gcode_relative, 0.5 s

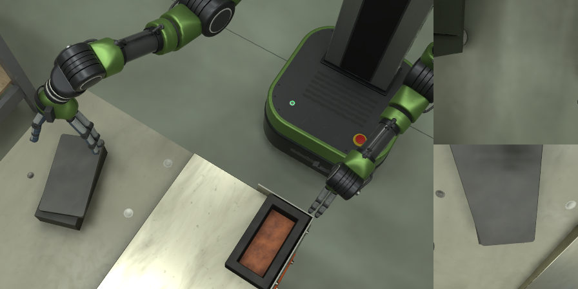R 825 -423 839, 31 15 -94, -41 91 1, 126, tips 0 -75 146, 12 74 147, -12 74 147. L 443 128 405, 15 -13 -98, -99 -3 -15, 126, tips 0 75 145, 12 -74 147, -12 -74 147. Camera 1055 152 1961, -33 -23 -91, -54 84 -1

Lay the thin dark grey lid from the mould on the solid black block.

M2
